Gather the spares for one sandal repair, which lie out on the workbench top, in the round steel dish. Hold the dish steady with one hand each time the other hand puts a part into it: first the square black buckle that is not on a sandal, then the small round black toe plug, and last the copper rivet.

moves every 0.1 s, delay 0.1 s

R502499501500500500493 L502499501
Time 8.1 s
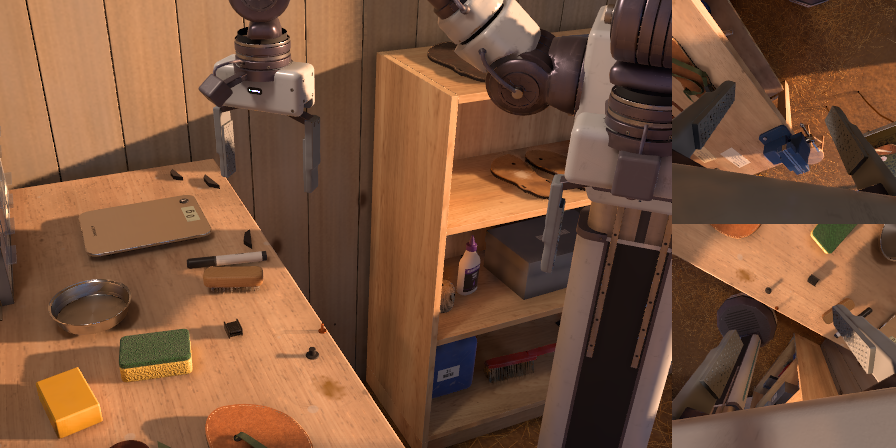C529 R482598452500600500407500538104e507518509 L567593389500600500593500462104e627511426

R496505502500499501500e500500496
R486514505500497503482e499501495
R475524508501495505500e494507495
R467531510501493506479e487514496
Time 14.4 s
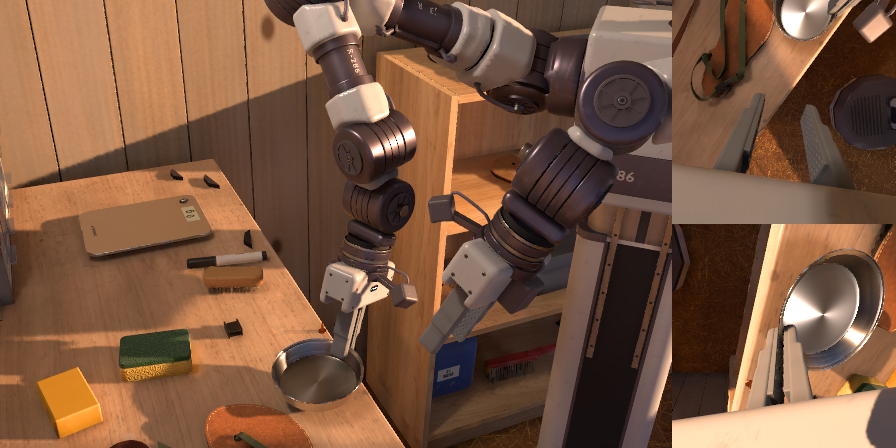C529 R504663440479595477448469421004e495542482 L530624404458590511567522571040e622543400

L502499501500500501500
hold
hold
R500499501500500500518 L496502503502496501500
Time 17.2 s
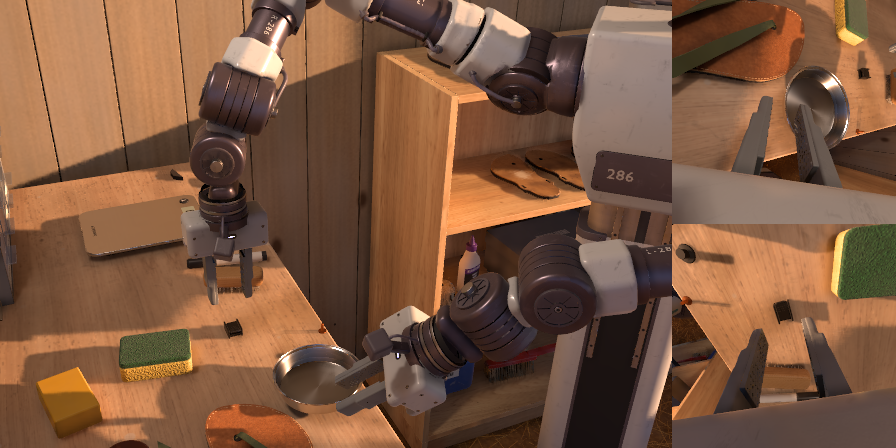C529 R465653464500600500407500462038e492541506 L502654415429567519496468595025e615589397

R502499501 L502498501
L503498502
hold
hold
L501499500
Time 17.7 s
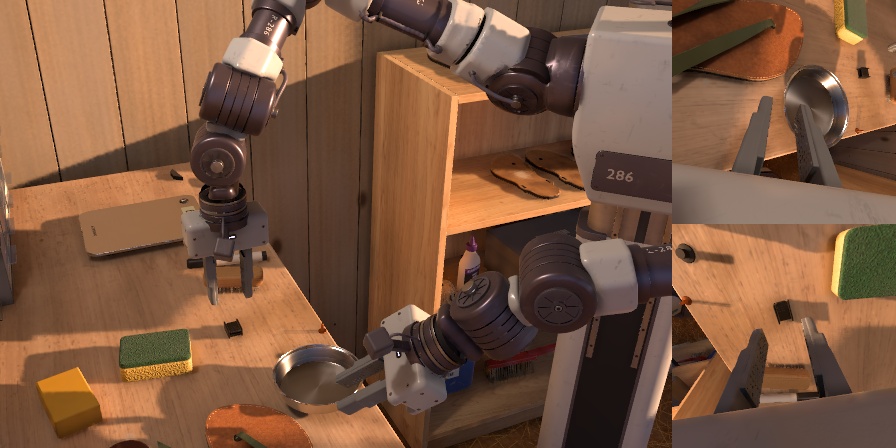C529 R465653464500600500407500462038e492541506 L502654416429567519496469595025e615589397

hold
R501504501 L498502502
R501514501499498500500 L493508505
R501524502499496500500 L488513507500500501500
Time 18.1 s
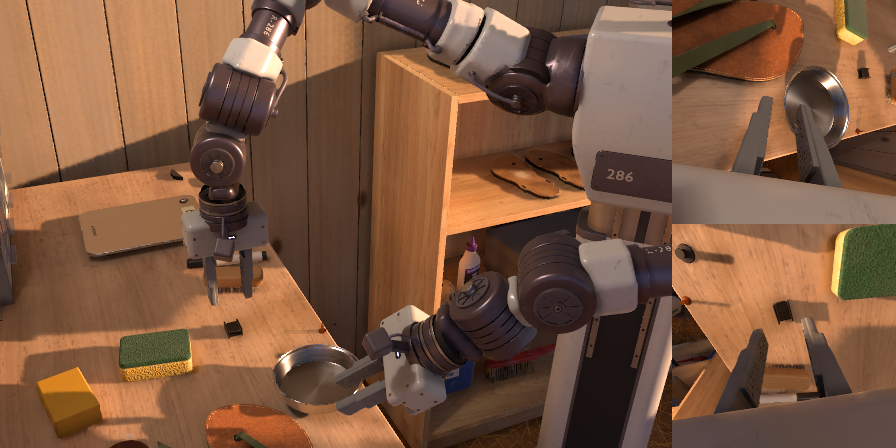C529 R465653464500600500407500462038e492541505 L502654415429567519496469595025e614590398

R500529502500496501500 L485515507
R501526501 L486513505
R501520500500499500500 L489510504
R502512500499500500462 L493507503500499500475
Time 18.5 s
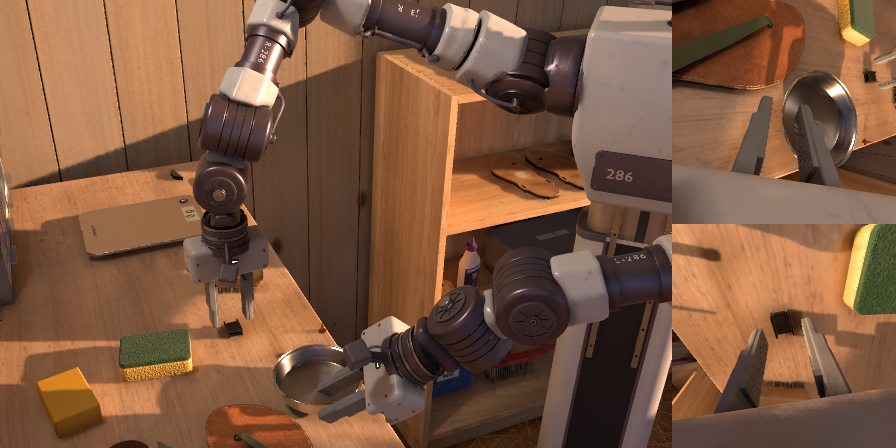C529 R465664464500600500409500458038e489548503 L496660418428567519496468595025e609594403

R502507501 L496504502
L499501502
hold
R501499500
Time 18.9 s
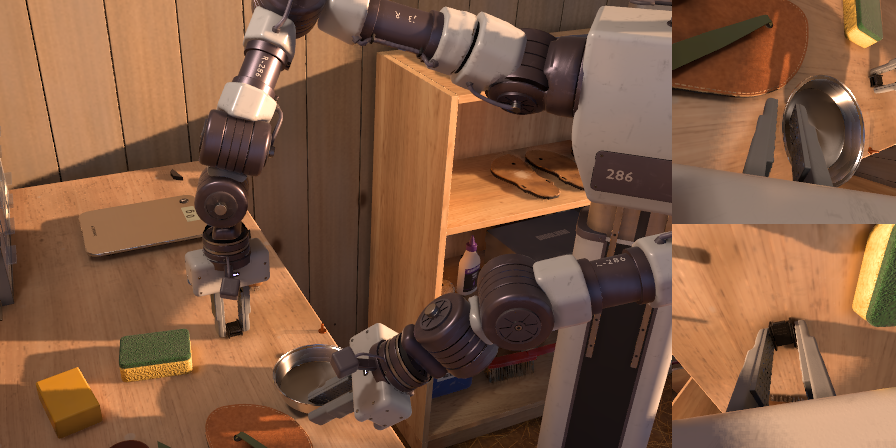C529 R465668464500600499409499458021e488550502 L493662418428567519495468595011e606595407

hold
hold
hold
R502485501
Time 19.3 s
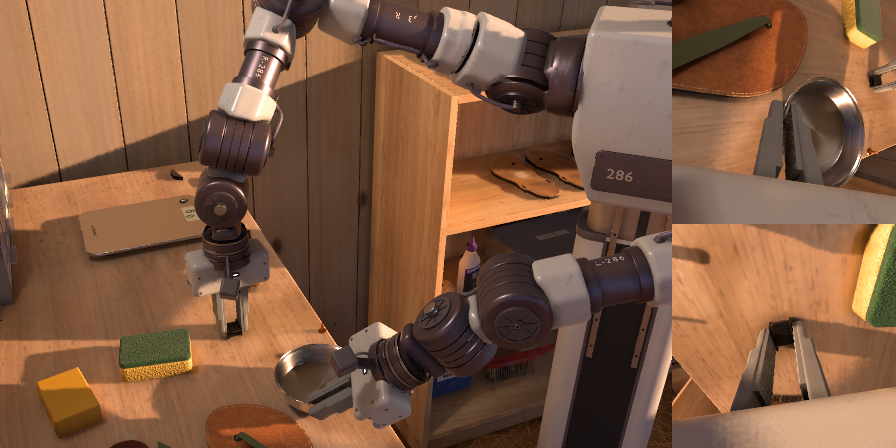C529 R465668464500600499409499458021e488550502 L493662419428567519495468595006e606595407

R503472499
R510464490499502500500 L502499500
R519466481499505499500
R529475471499506499500
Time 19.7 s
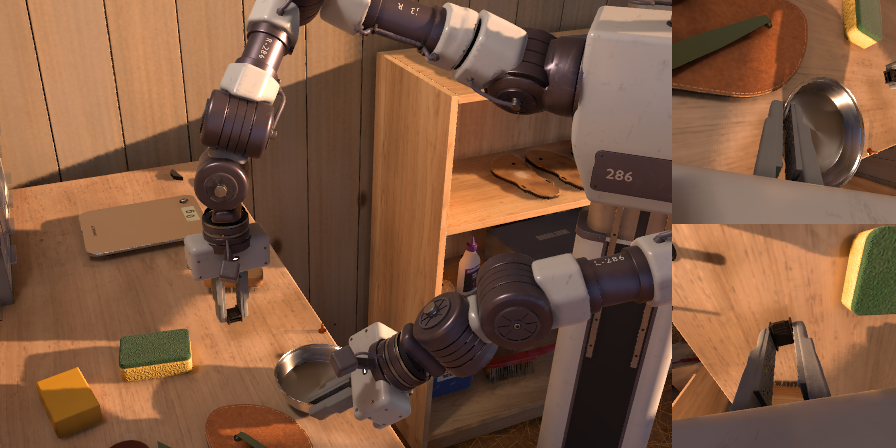C529 R466660462500600498409499459021e490545505 L493662419428567519495468595006e606595407

R535484465498506498500
R539492464498506498500
R542494465497506498500
R545498468497506498500
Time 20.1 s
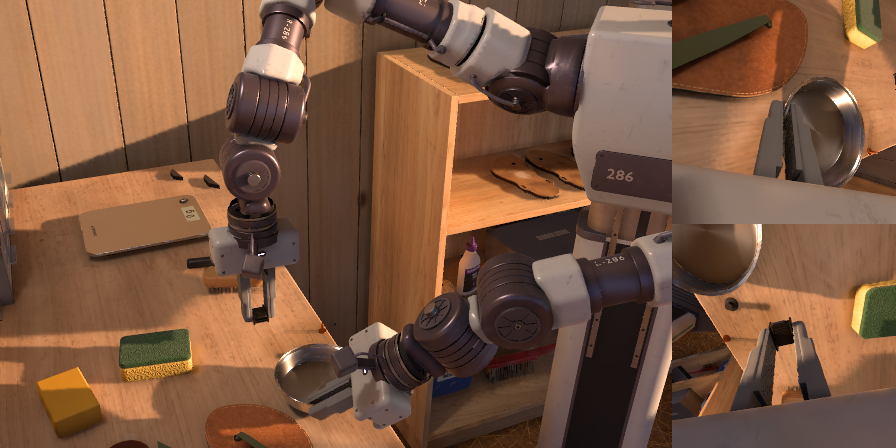C529 R478653449501600496406500467021e492540499 L493662419428567519495468595006e605595407

R543502471497506499500e505498473
R532516480498504499500
R519527488499502499500
R507530496
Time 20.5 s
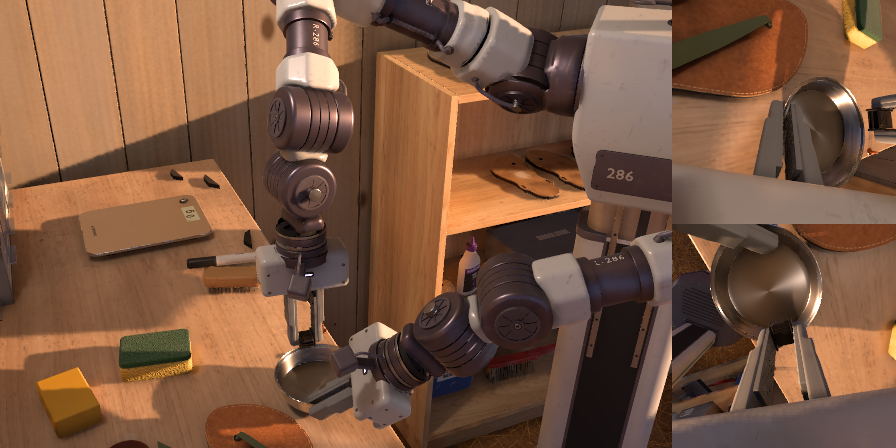C529 R494654438502600493403500474021e494540489 L493662418428567519495468595006e605595407

R502522499499500500513
R501511501
R502503501500500500500
hold
